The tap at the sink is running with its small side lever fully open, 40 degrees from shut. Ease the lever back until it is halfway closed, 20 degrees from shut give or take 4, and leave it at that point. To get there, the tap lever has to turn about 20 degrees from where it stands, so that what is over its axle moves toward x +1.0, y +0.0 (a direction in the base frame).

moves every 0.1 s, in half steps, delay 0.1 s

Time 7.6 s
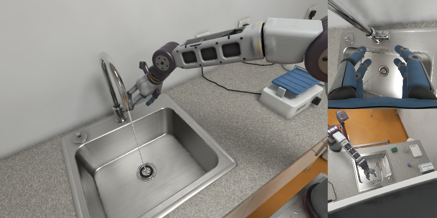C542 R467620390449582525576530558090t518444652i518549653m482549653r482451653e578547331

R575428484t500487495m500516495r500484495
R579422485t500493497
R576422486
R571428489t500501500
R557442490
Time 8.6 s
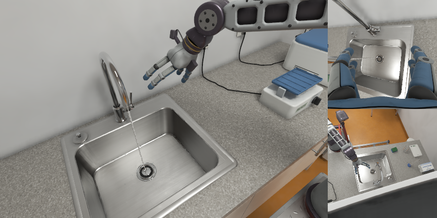C542 R495593384449583524576530558126t518426646i518573647m482574646r482426646e605534318

hold
R500500500
hold
hold
hold
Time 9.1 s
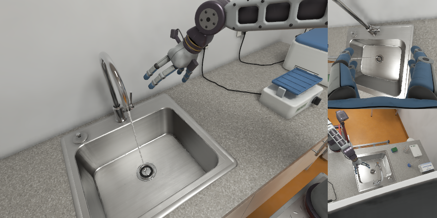C542 R495593384449583524576530558126t518426646i518573647m482574646r482426646e606534317

hold
hold
hold
hold
hold
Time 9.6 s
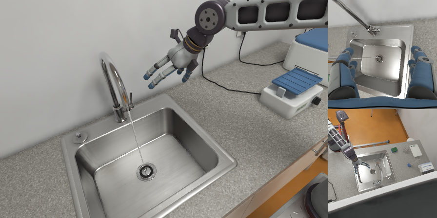C542 R495593384449583524576530558126t518426646i518573647m482574646r482426646e606534317

hold
hold
hold
hold
hold
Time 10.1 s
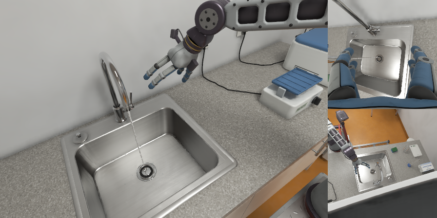C542 R495593384449583524576530558126t518426646i518573647m482574646r482426646e606534317

hold
hold
hold
hold
hold
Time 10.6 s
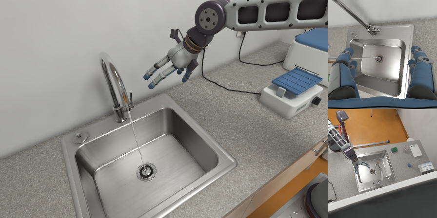C542 R495593384449583524576530558126t518426646i518573647m482574646r482426646e606534317

done
